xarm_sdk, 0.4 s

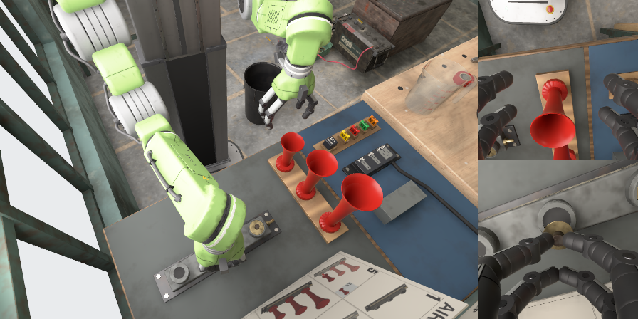R 542 -93 81, 4 0 -100, 15 99 0, 6, tips 18 -11 146, 18 12 146, -18 6 143, -18 -6 143. L 279 177 163, 0 0 -100, 0 100 0, 85, tips 18 50 147, 18 -50 147, -18 -50 147, -18 50 147. Base. Camera 658 -114 715, -46 20 -86, 36 93 3
right.set_servo_cartesian([541.6, -93.4, 81.5, 179.9, 2.2, 171.6])
right.set_gripper_position(43)
right.move_thumb(18.4, -10.6, 145.8)
right.move_index(18.4, 11.8, 145.8)
right.move_middle(-18.4, 6.3, 143.0)
right.move_ring(-18.4, -5.7, 143.1)
left.set_servo_cartesian([279.1, 177.1, 162.9, 180.0, 0.1, 179.7])
left.set_gripper_position(570)
left.move_thumb(18.4, 50.3, 147.1)
left.move_index(18.4, -50.3, 146.8)
left.move_middle(-18.4, -50.3, 146.8)
left.move_ring(-18.4, 50.3, 146.8)
base.move(0.0, 0.0, 0.0)

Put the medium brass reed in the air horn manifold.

right.set_servo_cartesian([533.4, -92.8, 62.4, 179.9, 2.2, 171.6])
right.set_gripper_position(0)
right.move_thumb(18.4, -1.1, 141.9)
right.move_index(18.4, -2.3, 139.8)
right.move_middle(-18.4, -0.1, 140.0)
right.move_ring(-18.4, 1.3, 140.1)
left.set_servo_cartesian([279.0, 177.3, 162.9, 179.9, 0.1, 179.7])
left.move_thumb(18.4, 50.4, 147.1)
left.move_index(18.4, -50.4, 145.9)
left.move_middle(-18.4, -50.4, 145.9)
left.move_ring(-18.4, 50.4, 145.9)
base.move(0.1, 0.0, 0.0)
